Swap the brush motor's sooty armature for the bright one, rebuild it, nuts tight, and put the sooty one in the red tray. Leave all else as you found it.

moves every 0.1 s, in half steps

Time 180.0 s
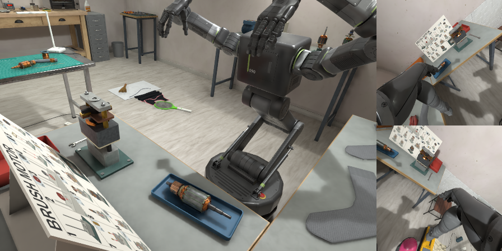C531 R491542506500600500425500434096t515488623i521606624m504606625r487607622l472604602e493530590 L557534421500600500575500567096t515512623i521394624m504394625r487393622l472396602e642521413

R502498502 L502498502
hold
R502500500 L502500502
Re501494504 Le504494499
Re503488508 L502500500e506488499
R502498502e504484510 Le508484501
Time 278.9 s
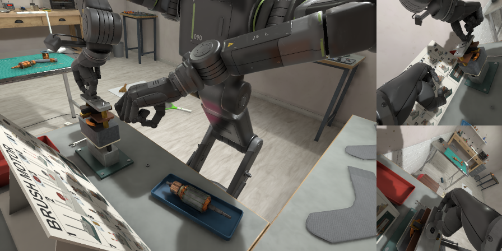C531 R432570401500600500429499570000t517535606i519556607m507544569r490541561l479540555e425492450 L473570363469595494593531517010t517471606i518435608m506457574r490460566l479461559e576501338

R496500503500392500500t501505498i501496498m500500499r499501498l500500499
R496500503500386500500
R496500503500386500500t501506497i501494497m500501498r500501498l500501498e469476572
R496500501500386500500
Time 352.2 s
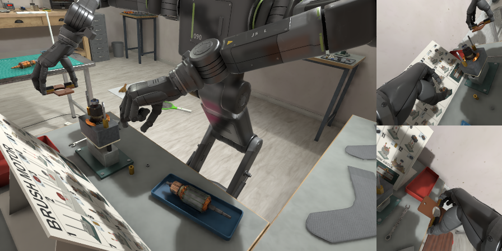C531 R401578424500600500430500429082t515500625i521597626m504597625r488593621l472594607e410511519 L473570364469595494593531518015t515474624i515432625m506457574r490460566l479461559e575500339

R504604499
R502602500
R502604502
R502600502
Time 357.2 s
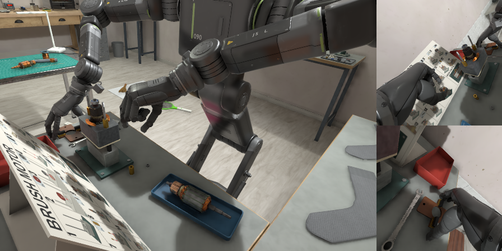C531 R401617424499600500430499429096t515488623i521605624m504606625r488607622l472602603e409528510 L473570364469595494593531518015t515474624i515432625m506457574r490460566l479461559e575500339

hold
hold
hold
Rm501500500
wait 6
Rm500501500
Rm500501500
Rm500501500
Rm500501500
Rm501500500
Rm501500500
R502490500m501500500
R502472500m500500501
R502452500m499500500
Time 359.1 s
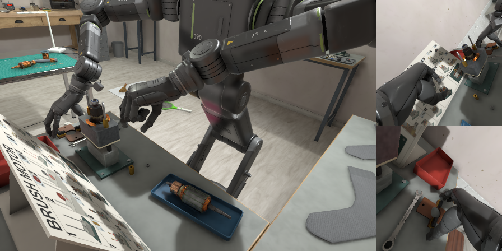C531 R402615424499600500430500429096t515488623i521605624m505607625r488607622l472602603e409527510 L473570364469595494593531518015t515474624i515432625m506457574r490460566l479461559e575500339

R504440501
R519432505500496500500
R542428510500490500500e502462524
R561428513500486500500e504468526
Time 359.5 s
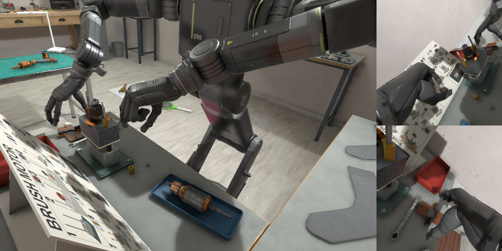C531 R406601425499600500433499426096t515488623i521605624m504606625r488607622l472602603e409522514 L473570364469595494593531518015t515474624i515432625m506457574r490460566l479461559e575500339

R571432513500484500500e504472528
R567442514502486500500
R552454510502488500500
R533472507
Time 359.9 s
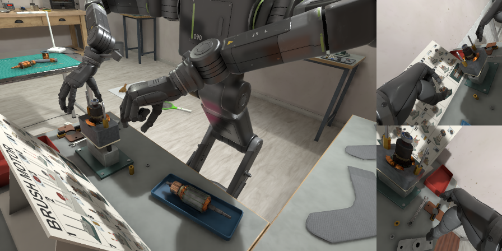C531 R418590427499600500439500420096t515488623i521605624m504606625r488607622l472602603e410517519 L473570364469595494593531518015t515474624i515432625m506457574r490460566l479461559e575500339

R516486501500496498500
hold
R500498500
hold
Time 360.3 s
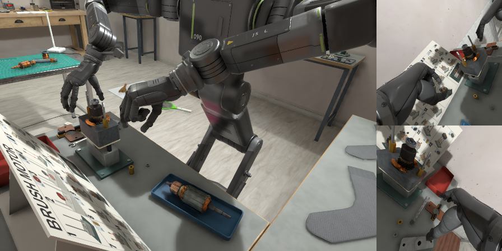C531 R419590427500600500440500420096t515488623i521605624m504606625r488607622l472602603e410517519 L473570364469595494593531518015t515474624i515432625m506457574r490460566l479461559e575500339

hold
hold
R502498500
R502498498
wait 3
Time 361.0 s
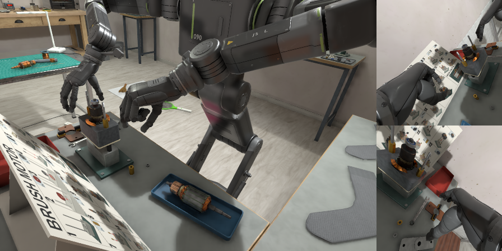C531 R419590427500600500440500420096t515488623i521605624m504606625r488607622l472602603e410517519 L473570364469595494593531518015t515474624i515432625m506457574r490460566l479461559e575500339

hold
Rm501500500r500492501l501498502
Ri501501500r500462496l501484505
Ri502501500m502500500r501437471l506449497
Rm502500500r502446450l507439470
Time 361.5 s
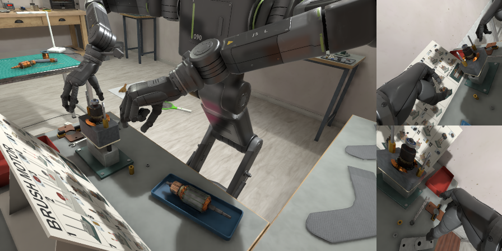C531 R419590427500600500440500420096t515488623i523606624m505606625r489554606l476566606e410517519 L473570364469595494593531518015t515474624i515432625m506457574r490460566l479461559e575500339

Rr502472454l505458453
Rr501495476
Rl500500484
Rr500500498l500501496
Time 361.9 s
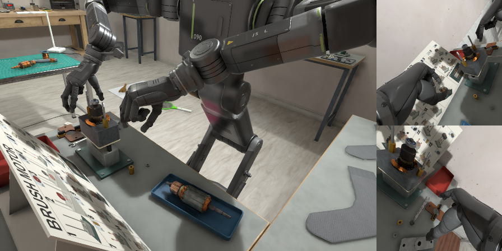C531 R419590427500600500440500420096t515488623i523605625m506606625r490540571l479539562e410517519 L473570364469595494593531518015t515474624i515432625m506457574r490460566l479461559e575500339

R506496499499496506500t500510501i500494501m500494500r500500495l500500497 Lt500503500i500497500
R512492500497486517500t500516501i500488501m500489500
R522488499495474529500t500515501i501489500m500488500
R532484497492462542500t500513500m500488500
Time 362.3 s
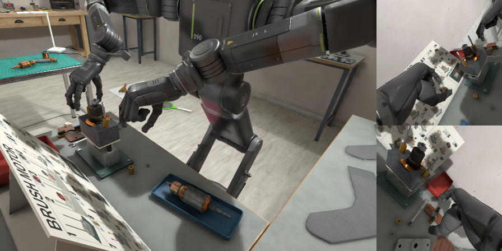C531 R421588427487599497451491414075t515503624i524592626m506595625r490540566l479539559e410517519 L473570364469595494593531518020t515477625i515429625m506457574r490460566l479461559e575500339

R538482496492456552500t500513500i500493499m500488500
R540480498491452556500t500514500i500489500m500488500
R540480498489450556500t500506500i500488500m500488500e504514510 L495492507
R538480498489448556500t500503500i500488500m500489500e506512513 L482484517
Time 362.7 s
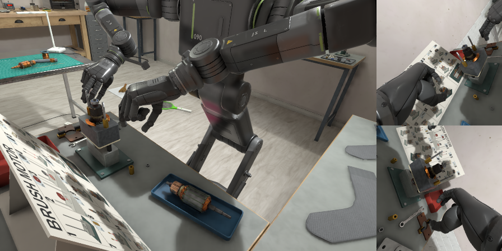C531 R427584425455587481488473405050t515516624i524581625m506580625r490540566l479539559e410521520 L472569364469595494593531518020t515477625i515429625m506457574r490460566l479461559e575499339

R538482496489448558500t500502500i500495500m500495500 L463470532
R538484496489448558500i500495500m500496500 L444458543
R539484488489448558500t500503500 L432452555500504498500e413452516
R541484475489448558500e504524501 L423450563499508496500e401440528
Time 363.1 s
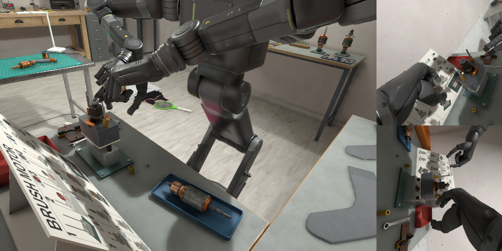C531 R433581424438567459527470409042t515518624i524575625m506575625r490540566l479539559e412524523 L463563372470595495594531517020t515477625i515429625m506457574r490460566l479461559e563494340

R544486461489448558500t500508499i500495499m500495499r500501498l500501498 L421462565498520488500e395426543
R547486450489450556500t500501500i500499500m500499500r500501500l500501500 L424484567498538476500
R543488451491456548500i500501500m500501500l500500501 L436498555498544474500
R529490465495470533500r500500501 L457500535499532482500
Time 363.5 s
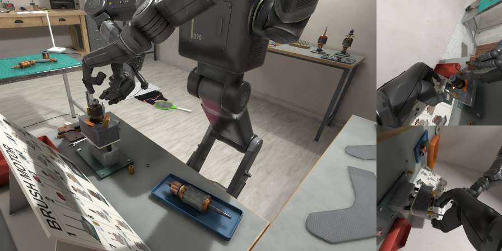C531 R442577413436537432567483428038t515520624i524573625m506573625r490541566l478539559e410527518 L447559385483599499598517493020t515477625i515429625m506457574r490460566l479461559e542477351

R517494479497482521500 L481502519500520488500
R514494486496488515500 L492502513501514492500
R516494485498488512500 L493502509499514492500e462458557
R514494486498488512500 L489502510499514492500e463468550
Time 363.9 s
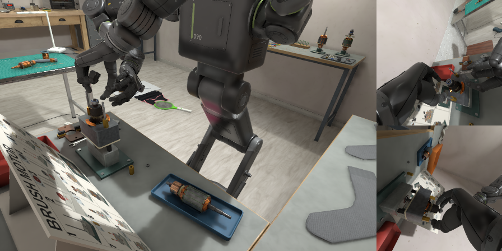C531 R444576410439530426574488434040t515520624i524574625m506574625r490540566l478539560e410528515 L445560388489599500598511484020t515477625i515429625m506457574r490460566l479461559e533468362

R512496486498490512500 L484502513499512492500e475498518
R512496488498490512500 L484500515499512494500e492538473
R516496483496486515500 L486504514500516490500e498568448
R519494477497482519500 L484506513500520488500
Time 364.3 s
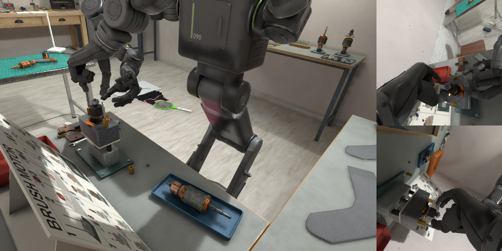C531 R447575408443523421580494440040t515520624i524574625m506574625r490540566l478539560e409528512 L442560390494600500597505475020t515477625i515429625m506457574r490460566l479461559e530472360

R517494479497484517500 L486506514500520488500
R511496490498490511500 L492502511
hold
hold
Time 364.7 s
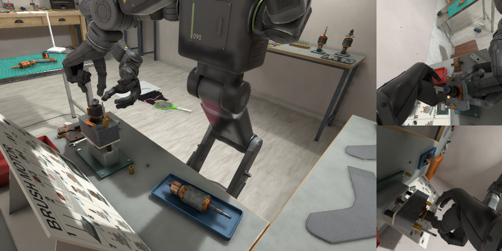C531 R449575405447517417584500446040t515520624i524574625m506574625r490540566l478539560e409527510 L439561392500600500594500467020t515477625i515429625m506457574r490460566l479461559e528480357

hold
hold
R502498498
hold
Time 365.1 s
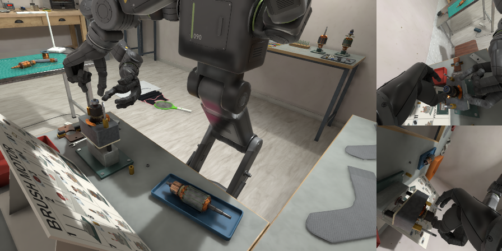C531 R449575405447517417584500446040t515520624i524574625m506574625r490540566l478539560e409527510 L440561392500600500594500467020t515477625i515429625m506457574r490460566l479461559e528480357

hold
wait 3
R504496499
R506496499 L506496499
hold
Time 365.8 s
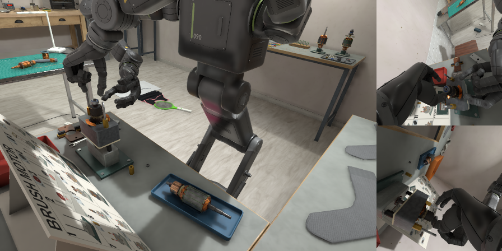C531 R449575405447517417584500446040t515520624i524574625m506574625r490540566l478539560e409527510 L440561392500600500594500467020t515477625i515429625m506457574r490460566l479461559e528480357

hold
hold
R494500487 L504510499
R486502474 L504522497
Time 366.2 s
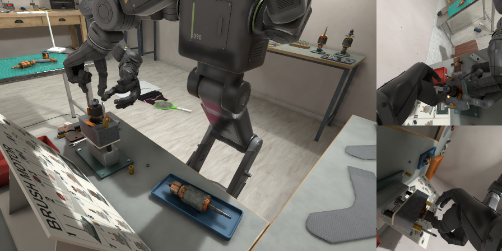C531 R448575403447517417584500446040t515520624i524574625m506574625r490540566l478539560e409527509 L440562392500600500594500467020t515477625i515429625m506457574r490460566l479461559e528480357

R480504461 L504532497
R479506459e495496466 L504530497e493522493
R482504464 L504524497e497520492
R483502472 L504518499e499520492
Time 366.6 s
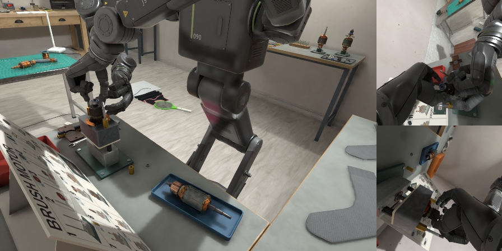C531 R444576396447517417584500446040t515520624i524574625m506574625r490540566l478539560e408527504 L440568392500600500594500467020t515477625i515429625m506457574r490460566l479461559e527484355

R489502480
R491502483 L504502501
hold
hold
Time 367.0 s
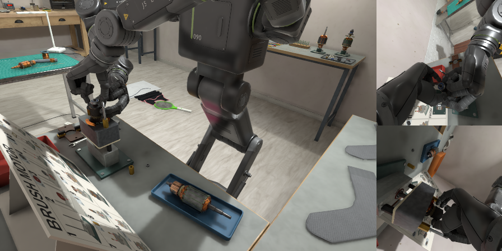C531 R442577393447517417584500446040t515520624i524574625m506574625r490540566l478539560e408527501 L440569392500600500594500467020t515477624i515429625m506457574r490460566l479461559e527485355

hold
Rt500503500i500498500m500498500 Lt500496500i499502500
Rt500505500i500495500m500495500 Lt500494500i499504500
Rt500505500 Lt500494500i500505500
Rt500502500i500495500m500495500 Lt500495500i500505500
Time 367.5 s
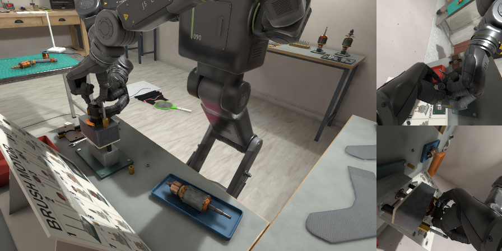C531 R442577393447517417584500446032t515523625i524570625m506570625r490540566l478539560e408527502 L440569392500600500594500467013t515472625i515433625m506457574r490460566l479461559e527485355

Rt500499500i500495500m500495500 Lt500495500i500505500
Ri500495500m500495500 Lt500501500i500505500
Ri500495500m500495500 Lt500501500i500505500
Rt500502500i499500500m500499500 Lt501494499i501505499
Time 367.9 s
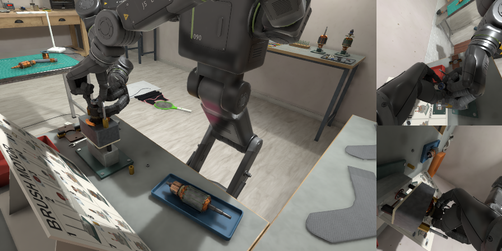C531 R442577393447517417584500446029t515521625i524565626m506565626r490540566l478539560e408527501 L440569392500600500594500467010t515471625i515436626m506457574r490460566l479461559e527485355

Rt501513497i499496498m500496498r500500499l501500499 Lt502483495i503515495m500500498r500500498l500500498
Rt502523494i499491497m500492496r500500497l501500497 Lt502478493i503520492m500500497r500500497
Rt503530490i499486495m499487494 Ll501500497
Rt503528491i498487496r500500497l501500497 Lt502478492i503520492m500500497r500500497
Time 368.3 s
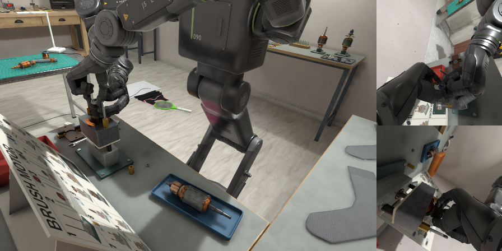C531 R442577393447517417584500446026t515524624i524565625m506565625r490540563l479539557e408527502 L440569392500600500594500467006t515468624i515438625m506456572r490460563l479461557e527485355

Ri498486496m499487495r500500497l501501497 Lt502482494i503516494m500500497r500500497l501499498
Lt501487496i502512496m500500497l500500498
Rr500500497l500500498 Lm500500497r500500497l500500498
Rr500500497l500500498 Lm500500497l500500498
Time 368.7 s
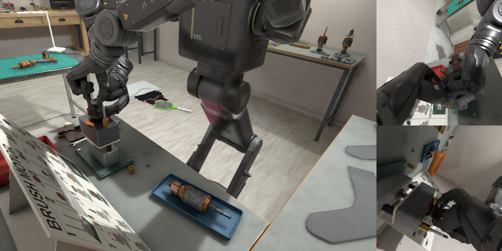C531 R442577393447517417584500446026t515524624i524565625m506565625r490540560l479540554e408527502 L440569392500600500594500467007t515469624i515438625m506456568r490460560l479460554e527485355

Lm500500497r500499497l500499498
R502502498r500501497l500501498
R502504498 Lm500500497r500499498l500499498
hold
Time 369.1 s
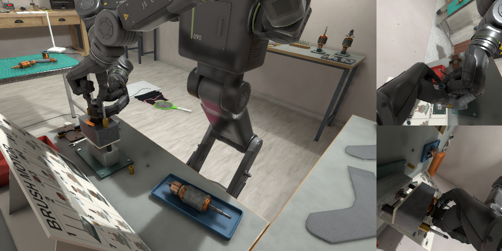C531 R442577393447517417584500446026t514524624i524565625m506565625r490541557l479541552e408528501 L440569392500600500594500467007t515469624i515438625m506456564r490459557l478459552e527485355

Lt502483495i503515495m500499498r500499499l500499499
R502502500t503528491r499501499l500501499 Lt502481494i503518494r500499499
Lt503478492i504520492
L502496502t504471488i505527488r500499499
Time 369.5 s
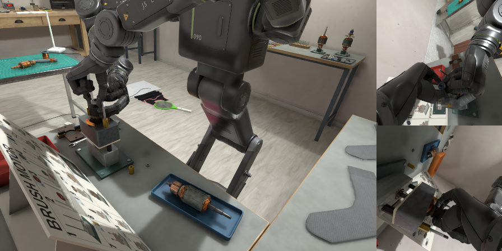C531 R442577393447517417584499446026t514524624i524565625m506565625r490542556l478542551e408528502 L440569392500600500594500467007t514468624i516438625m506455563r490458557l478458551e527485355

Rr500502499 L502492502t507459478i508539478
L502486502t507456475i508542475
L502482502i510541474
L502478502t508457475i510542474
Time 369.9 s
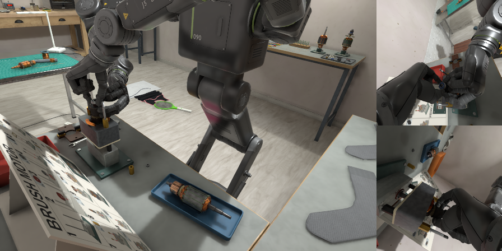C531 R442577393447517417584499446026t514524624i524565625m506565625r490543556l478542551e408528502 L440569391500600500594500467004t513466623i515438625m506455563r490458556l478458551e527485355

L503474504
L501472504r499499500
L507482503t510474484i508534478
L504480497t511475485i507529480
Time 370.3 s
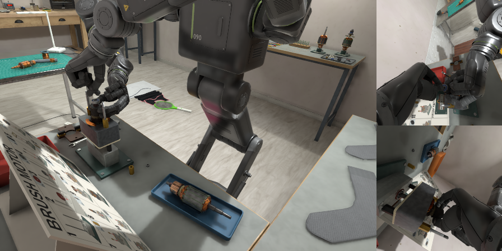C531 R442577393447517417584499446026t514524624i524565625m506565625r490543556l478542551e408528501 L440564392500600500594500467000t510445615i520464614m506455563r490457556l478458551e528484355

L504478497t505514509i496481511m500501511r500503510l501503508
L502478500t505514509
L502484500i497484509
Li498490506
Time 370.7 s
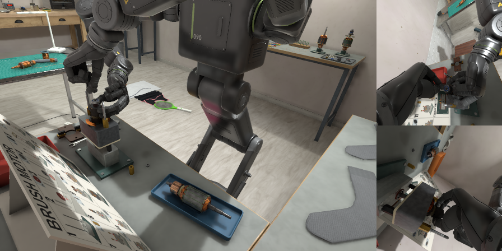C531 R442577393447517417584499446026t514524624i524565625m506565625r490543556l478542551e408528501 L440561392500600500594500467000t508448620i518456621m506456573r490460566l479461559e529483354

Lt507511505i498492505l500500501
Lt507508503i500495503
R502498500 Lt508489495i503512494m500500498r500500498l500499499
Lt510474484i507526482m500500497r500500497l501500497
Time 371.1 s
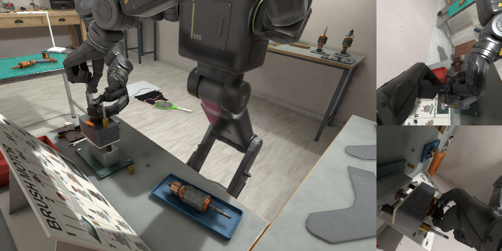C531 R442577393447517417584499446026t514524624i524565625m506565625r490543556l478542551e408528501 L440561392500600500594500467000t508449620i518458622m506456573r490460566l478461559e529483354

Lt511467477i509531474m500500497l501499497
Lt510470479i508526478m500500497r500500497l501499497
Lt509475482i506516485m500500497r500500497
Lt508483487i504505494m500501499r500500498l500500499
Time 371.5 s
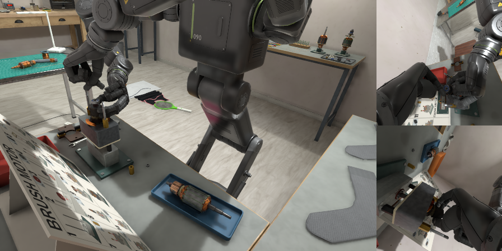C531 R442577393447517417584499446026t514524624i524565625m506565625r490543556l478542551e408528501 L440561392500600500594500467000t509439613i523478607m506452570r490460561l479460555e529483354

L504496501t505504501i499482511m500501500r500500501l501501501
Rt505528491 L505496503500502500500t499531509i496460518m500504503r500499503l500500502
Lt497541510i499451519m500504503r500500504l500500502
Li501463511r500500502l500500502
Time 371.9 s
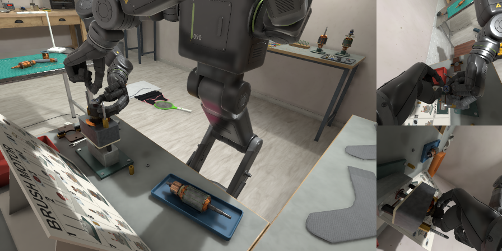C531 R441577393447517417584500446026t514524624i524565625m506565625r490543556l478542551e408528501 L440561392500600500594500466008t508468621i521437626m506456573r490460565l479460557e529483354

Lt502519503i498482503m500501502r500500502l500500502
Lt505506502i499495500
Lt505501501i498499499l500500501
Li498500499
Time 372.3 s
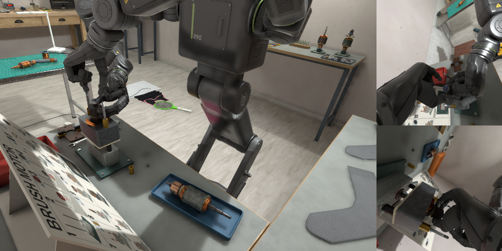C531 R441577393447517417584500446026t514524624i524565625m506565625r490543556l478542551e408528501 L440561392500600500594500466023t513479624i519428626m506456575r490460566l479460559e529483354

Li498501499
Li498501500
Lt501499501
hold
Lt502499501i499501500
Lt501499500i499501499
hold
L502498500
L502500500
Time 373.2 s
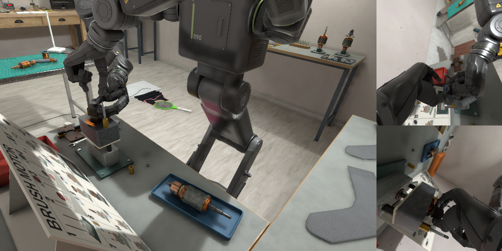C531 R441577393447517417584500446026t514524624i524565625m506565625r490543556l478542551e408528501 L440561392500600500594500466020t515477624i516429625m506456575r490460566l478460559e529483354

L502510500
L504522499
L504530499
L502530500
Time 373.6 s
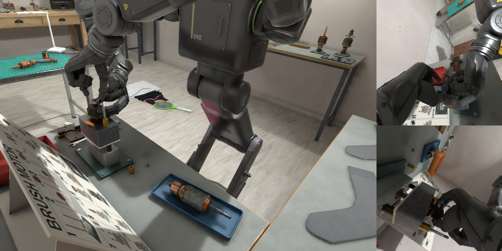C531 R441577393447517417584500446026t514524624i524565625m506565625r490543556l478542551e408528501 L440565392500600500594500466020t515477624i516429625m506456575r490460566l478460559e528485354

L502526500
L502520500
hold
L504502499
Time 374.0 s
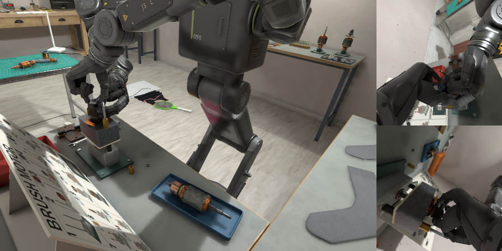C531 R441577393447517417584500446026t514524624i524565625m506565625r490543556l478542551e408528501 L440569392500600500594500466020t515477624i516429625m506456575r490460566l478460559e527487354

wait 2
Lt500496500i499503500
hold
Lt500496500i500504500
Lt500496500i500504500
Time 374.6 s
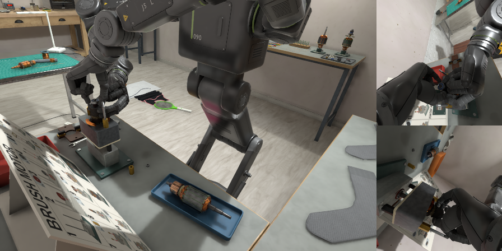C531 R441577393447517417584500446026t514524624i524565625m506565625r490543556l478542551e408528501 L440569392500600500594500466016t515474624i515431625m506457574r490460566l478460559e527487354

Lt500496500i500504500
Lt500496500i500504500
Lt500501500i500504500
Li500504500
